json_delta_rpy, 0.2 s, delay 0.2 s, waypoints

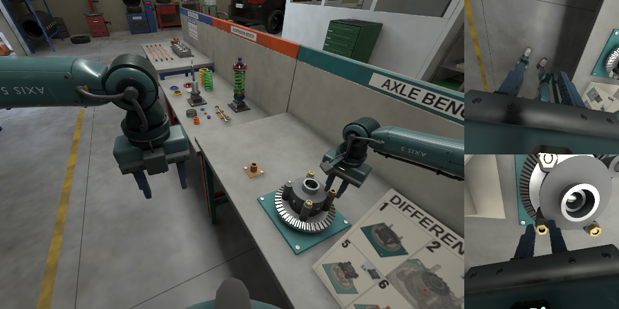R 518 -304 143, 0 0 -100, 73 68 -1, 24. L 386 133 310, 0 0 -100, 36 -93 0, 58. Base. Camera 114 0 619, 77 0 -64, 0 -100 0

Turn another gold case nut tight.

{"right": {"position": {"x": 0.1, "y": 0.0, "z": 0.2}, "rotation": {"roll": 0.0, "pitch": 0.0, "yaw": 51.4}}, "left": {"position": {"x": 0.0, "y": 0.0, "z": -0.1}, "rotation": {"roll": -0.3, "pitch": -0.3, "yaw": 0.0}, "grip": 0.54}, "base": {"forward": 0.6, "left": 0.3, "turn_left": 0.0}}
